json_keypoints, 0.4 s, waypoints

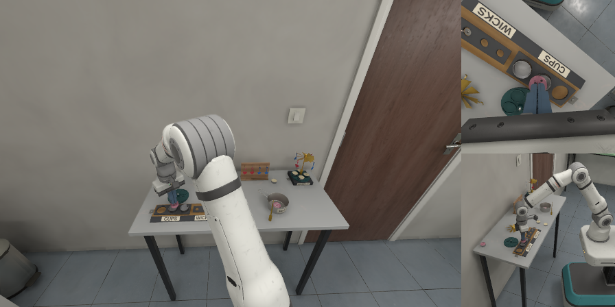R 591 125 67, -1 0 -100, -32 95 0, 1. Camera 6 115 625, 78 -34 -52, -40 -92 0
{"arm": {"points": [591.6, 125.0, 186.6, 594.0, 114.9, 66.6, 587.4, 134.4, 66.6]}}

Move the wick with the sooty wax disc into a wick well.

{"arm": {"points": [559.7, 44.1, 195.3, 561.4, 34.2, 75.2, 556.7, 53.9, 75.3]}}
